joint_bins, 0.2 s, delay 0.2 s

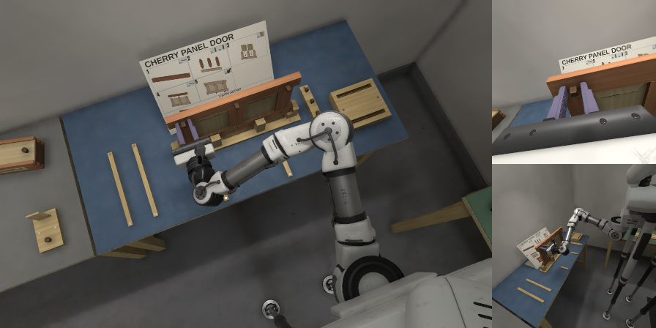R joints 16 108 -114 117 15 -92 -60, 804 259 267, 99 1 -12, 1 -100 0, 26. Torso joints 688. Base. Camera 371 227 1228, 26 -10 -96, -35 -94 0

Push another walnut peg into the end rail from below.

144 126 134 146 139 120 141 69 127 128 128 128
